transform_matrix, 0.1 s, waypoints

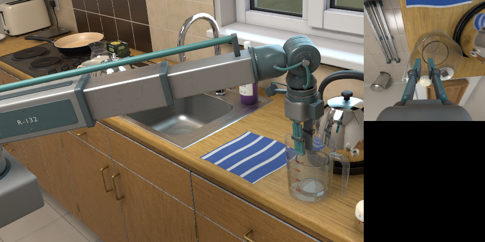R 644 -516 1047, 6 -1 -100, 100 -2 6, 15. Camera -141 -1079 1615, 55 71 -45, 75 -65 -10
matrix: 0.023 0.998 0.057 0.644 1.000 -0.023 -0.007 -0.516 -0.006 0.057 -0.998 1.047; gripper: 0.015

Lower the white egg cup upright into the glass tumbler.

matrix: 0.023 0.998 0.055 0.646 1.000 -0.023 -0.004 -0.495 -0.002 0.055 -0.998 1.093; gripper: 0.026
